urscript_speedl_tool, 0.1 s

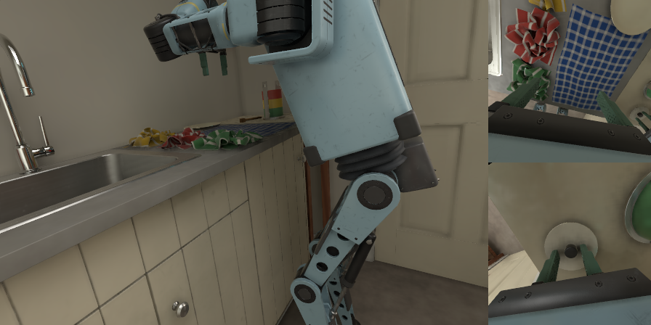R 291 125 1309, 1 100 -2, -74 2 67, 40. L -98 -86 1013, 0 100 0, 50 0 87, 110. Base. Camera 1064, -3 26 96, 99 12 0

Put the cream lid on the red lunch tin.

speedl(in_tool([-0.002, -0.001, 0.016, 0.00, 0.00, 0.00]), a=5) # right
rq_move(162) # right
speedl(in_tool([0.000, 0.000, 0.000, 0.00, 0.00, 0.00]), a=5) # left
rq_move(0) # left
set_base([0.000, 0.000, 0.00])
